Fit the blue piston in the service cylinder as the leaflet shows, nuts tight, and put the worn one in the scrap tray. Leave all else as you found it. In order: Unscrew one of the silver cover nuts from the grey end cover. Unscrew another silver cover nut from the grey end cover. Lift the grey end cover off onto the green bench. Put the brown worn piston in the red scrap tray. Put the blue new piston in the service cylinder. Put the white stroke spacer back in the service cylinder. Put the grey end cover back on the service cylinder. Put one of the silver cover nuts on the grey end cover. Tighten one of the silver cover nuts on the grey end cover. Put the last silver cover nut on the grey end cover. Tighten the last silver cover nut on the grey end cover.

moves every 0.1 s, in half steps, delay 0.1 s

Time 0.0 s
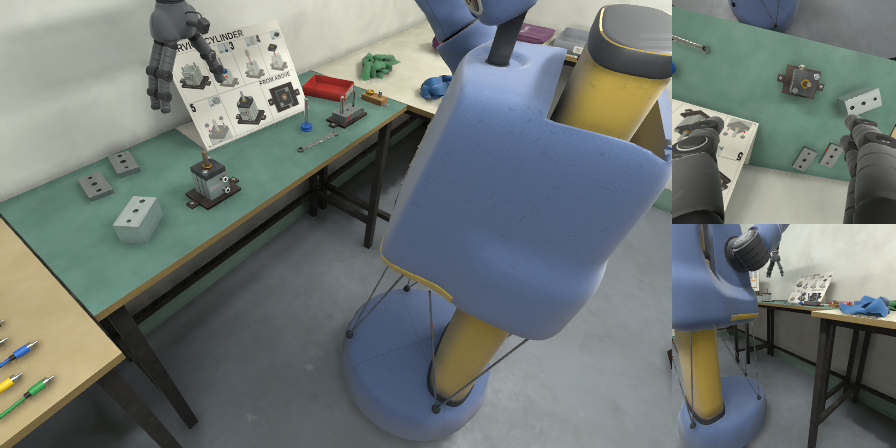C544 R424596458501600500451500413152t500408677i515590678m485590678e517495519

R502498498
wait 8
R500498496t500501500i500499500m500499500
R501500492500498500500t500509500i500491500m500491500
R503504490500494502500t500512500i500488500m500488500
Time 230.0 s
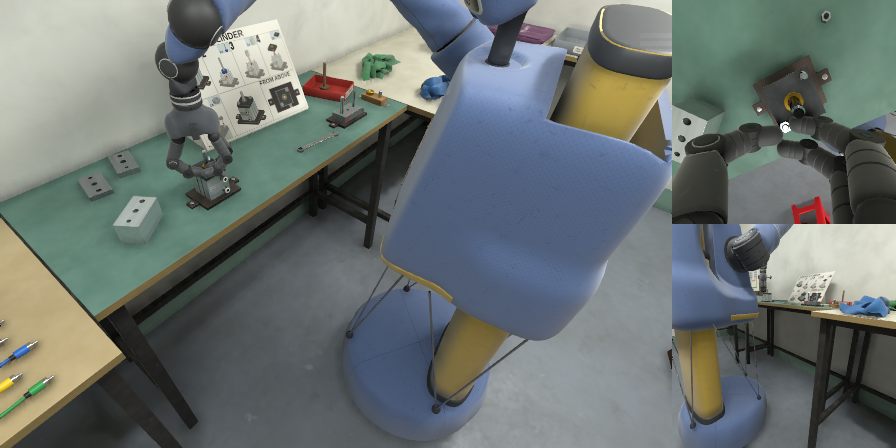C544 R430637431500600500596500529000t500487659i515515661m485502655e500508508

R498500498498598500500
R498500498500596500500
R498500498500598498500e476540519
R500500498500598498500
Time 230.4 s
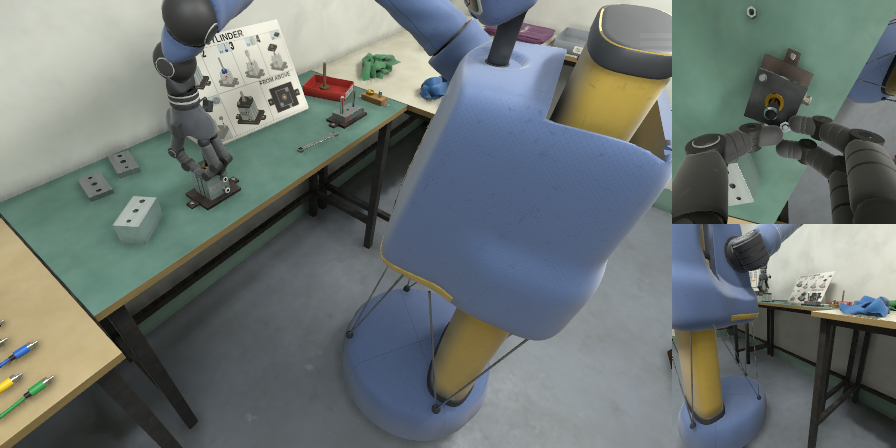C544 R429636431500600500591500458000t500487659i515514661m485501656e495515513

R500500498500590500500t500509494i500490495
R502500498500558500500t500503498i500497498
R504500496500518500500t500499500i500501500m500501500
R505500493500466500500t500498500i500503500m500502500e505486489
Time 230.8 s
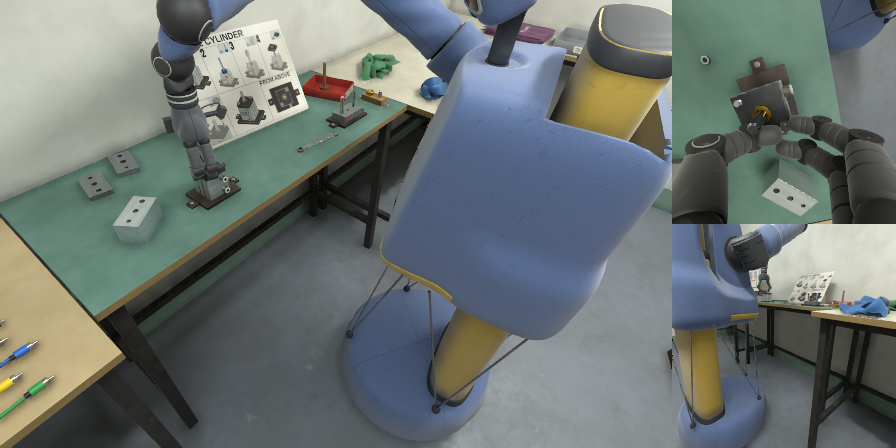C544 R428636432500600500549500413000t500487659i515514661m485501656e492522517

R507498491500424500500t500497500i500504500m500504500
R507498491500406500500t500496500i500505500m500505500
R505498493500402500500t500496499m500511502
R506496497500404502500t500498499i500500499m500511503e520466478
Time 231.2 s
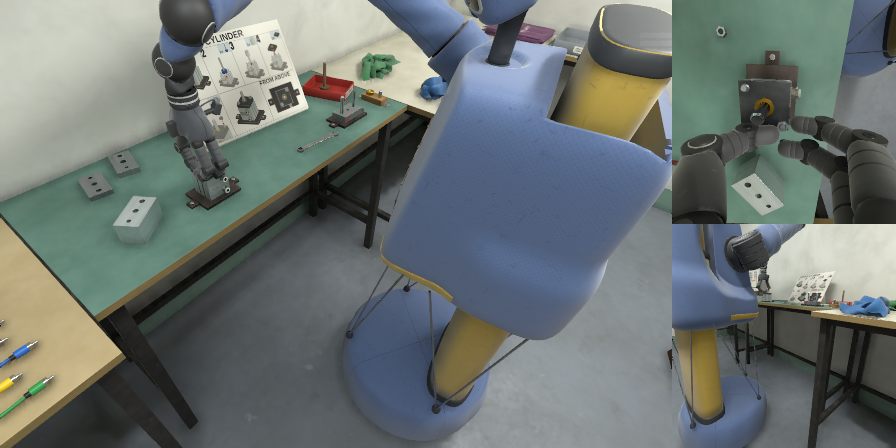C544 R429637431500600500584500445006t500483660i515518661m485504656e494517514

R506498499500404502500m500509503
R508496501500404500500m500505502
R506498501500402500500t500506500i500495500m500498502e520466478
R504498502500404502500i500495500
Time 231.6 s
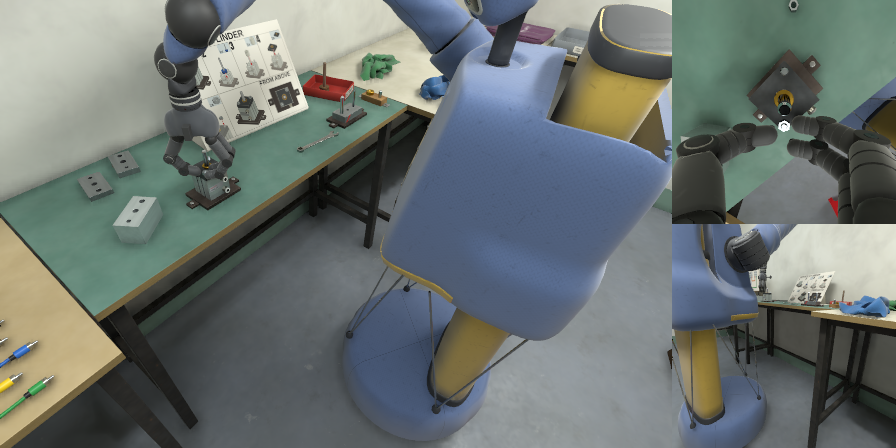C544 R430636431500600500599500517014t500481659i515518660m485515659e499509509

R506498501500410502500i500495500m500496501
R506500501500444500500t500504500i500495500m500495500
R502500500t500499500i500500499m500495500
Rt500500499i500499499m500500499
